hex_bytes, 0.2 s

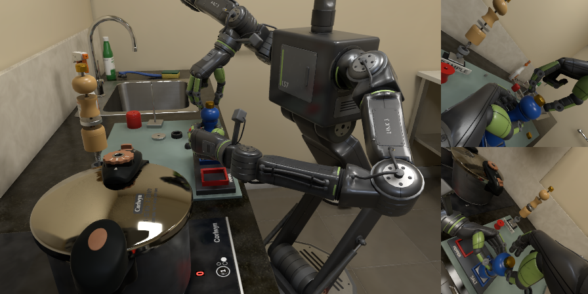R -36 289 863, -2 100 3, -88 -1 -47, 33, tips 14 21 124, 24 70 126, 6 69 125, -10 41 61, -22 39 55. L -33 357 850, 8 8 99, 100 0 -8, 25, tips 15 -26 124, 21 -66 125, 3 -66 125, -13 -69 122, -28 -83 110. Base. Camera 487, 0 44 90, 100 0 0

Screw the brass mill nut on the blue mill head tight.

8117EB8078098112CFADA80B8298018008008008008008008027FA81980F7FE80C800800800800800800E4A800800800800800800800800800800800800800800800800800800
